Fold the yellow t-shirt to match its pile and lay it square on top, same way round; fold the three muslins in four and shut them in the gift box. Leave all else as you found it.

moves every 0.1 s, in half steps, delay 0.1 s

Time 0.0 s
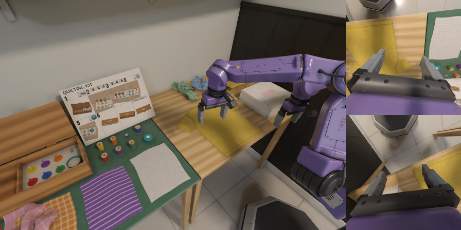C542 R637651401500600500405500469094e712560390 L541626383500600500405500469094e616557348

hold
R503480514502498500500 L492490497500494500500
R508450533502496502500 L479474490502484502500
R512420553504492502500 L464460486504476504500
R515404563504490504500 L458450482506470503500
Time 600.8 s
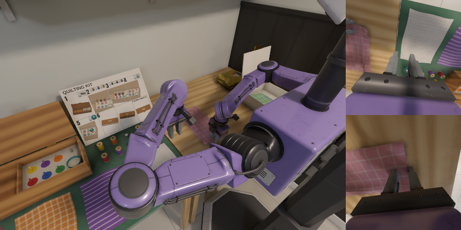C542 R554678398497600506549507413028e619606448 L501636370500600500416500446028e480586289

R492504517
R493504513502502502494
Re502510500
R496504504502500502494
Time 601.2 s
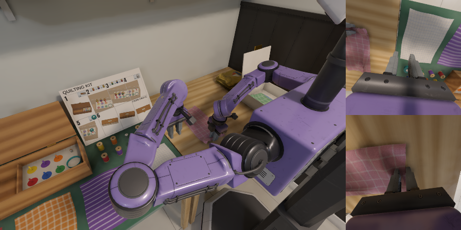C542 R553678401497600506548507413017e619606448 L501636370500600500416500446028e480586289

hold
R498504502502500500497
hold
R500504500500500500497
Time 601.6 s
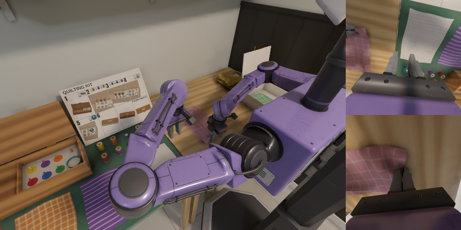C542 R552678401496600507548508413008e619607448 L501636370500600500416500446028e480587289

hold
R502504500498500500497
hold
R502504500500500500500
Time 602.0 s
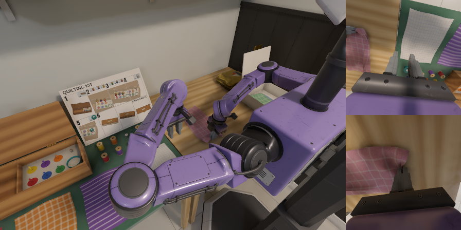C542 R552678401496600507548508413002e619606448 L501636370500600500416500446028e480587289

R500498500500500500504
R500486502
R496470504498500498500
R495452509496500496500
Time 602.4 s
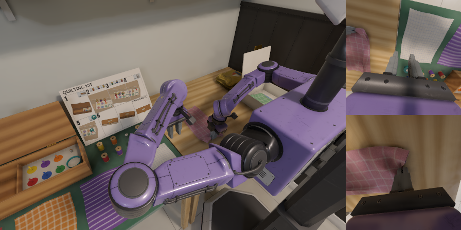C542 R552677401496600507548508413002e619606449 L501636370500600500416500446028e480587289

R495452509
hold
R498484502
hold
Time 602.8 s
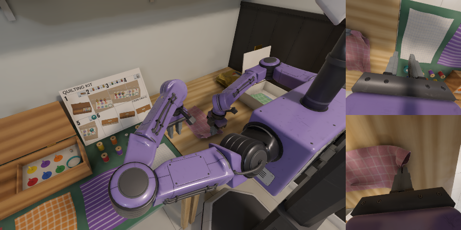C542 R552671402497600505548506412002e619601449 L501636370500600500416500446028e480587289

hold
hold
R498480504498498500500e506496503
R497462510496498498500e506488503
R494444515e509476505
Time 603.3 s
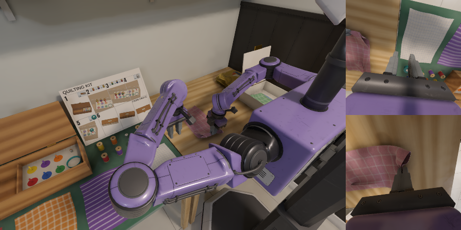C542 R551670403498600505548505413002e619601449 L501636370500600500416500446028e480587289

R494438517496500496500e507470505
R492434517496502496500
R490434519
R488434521496502498500
